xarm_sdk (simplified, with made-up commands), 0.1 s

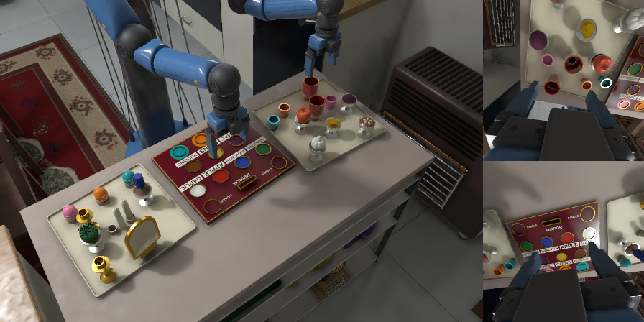R 619 -74 200, 0 0 -100, 0 -100 0, 94. L 527 363 200, 0 0 -100, 0 -100 0, 94. Base. Camera 1255 -485 1029, -52 37 -77, 60 80 -2
right.set_servo_cartesian([619.3, -74.0, 199.7, 180.0, 0.1, 0.0])
right.set_gripper_position(850)
left.set_servo_cartesian([527.5, 362.8, 199.7, 180.0, 0.1, 0.0])
left.set_gripper_position(850)
base.move(0.0, 0.0, 0.0)

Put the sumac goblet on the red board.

right.set_servo_cartesian([617.2, -74.4, 201.1, 180.0, 0.0, 0.0])
left.set_servo_cartesian([525.3, 362.3, 201.3, 180.0, 0.0, 0.0])
base.move(14.1, 3.2, 1.5)
